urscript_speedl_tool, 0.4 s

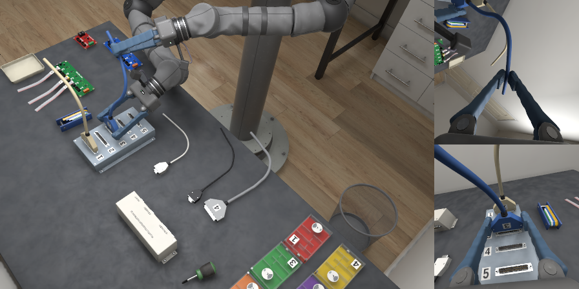R -246 999 758, -72 37 -59, -64 -2 77, 68. L -205 760 829, -93 24 -27, -4 -81 -59, 7. Camera 1073, 6 82 58, 100 -8 0

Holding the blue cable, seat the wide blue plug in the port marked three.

speedl(in_tool([-0.013, -0.001, 0.006, -0.01, -0.05, 0.05]), a=5) # right
rq_move(136) # right
speedl(in_tool([0.006, -0.010, 0.003, 0.00, 0.00, 0.00]), a=5) # left
rq_move(254) # left
